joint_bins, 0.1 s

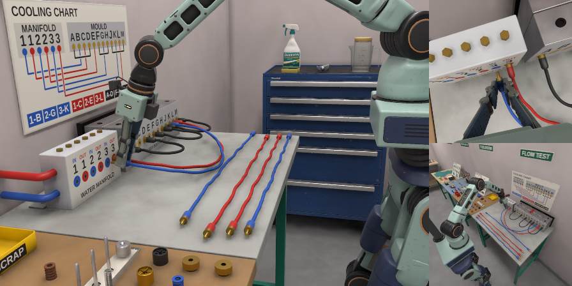R joints -21 55 -6 75 -4 32 22, 699 180 76, 33 -1 -94, -1 -100 1, 16. Torso joints 433. Base. Camera 185 1081 398, 28 -92 -28, -96 -28 -3

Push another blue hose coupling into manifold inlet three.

128 129 128 126 128 129 128 0 128 128 128 128
